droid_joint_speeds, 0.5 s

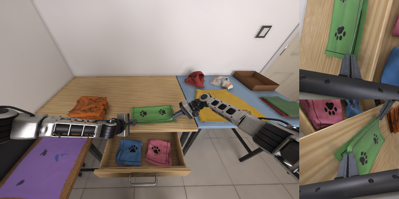R joints 52 33 -63 53 113 -68 -170, 524 -156 822, -1 74 -67, 20 66 73, 2. L joints 69 41 -112 106 4 -43 16, 486 106 823, 67 -30 -68, -71 -1 -70, 2. Torso joints 449. Base. Head 0 42. Camera 124 0 1329, 74 0 -67, 0 -100 0

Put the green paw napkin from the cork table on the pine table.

[0.04, 0.03, -0.09, 0.02, 0.08, 0.02, 0.00, 0.85, 0.00, 0.02, 0.01, 0.04, -0.02, -0.03, 0.00, 0.88, -0.002, 0.000, 0.000, 0.000, 0.00, 0.00]
